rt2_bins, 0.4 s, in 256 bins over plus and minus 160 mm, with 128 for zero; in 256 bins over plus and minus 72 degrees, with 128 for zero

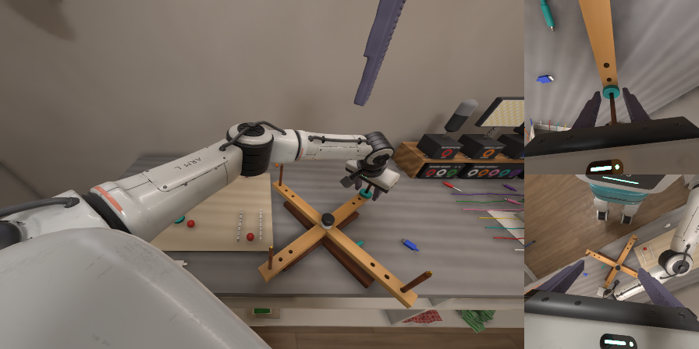R 372 7 474, 0 0 -100, 0 100 0, 128. L 706 0 85, 47 -16 -87, 32 95 0, 52. Base. Head 36 40. Camera 139 49 528, 62 44 -64, 58 -81 0

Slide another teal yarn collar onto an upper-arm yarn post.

0 128 128 128 128 128 128 0 128 128 148 128 128 128 151 128 128 128 128 128
